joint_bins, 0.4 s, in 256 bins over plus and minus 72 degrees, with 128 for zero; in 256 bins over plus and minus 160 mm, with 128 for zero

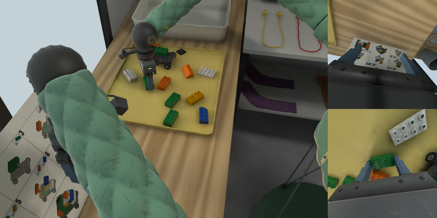R joints 114 41 -121 102 -75 73 27, 790 -209 23, 0 0 -100, 45 -89 0, 62. L joints 119 51 -99 96 109 -101 45, 774 322 288, 0 0 -100, 0 100 0, 110. Torso joints 451. Camera 539 631 780, 15 -67 -73, -98 -20 -3

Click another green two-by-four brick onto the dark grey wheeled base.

132 130 129 128 131 132 121 117 128 128 128 128 128 128 128 255 129
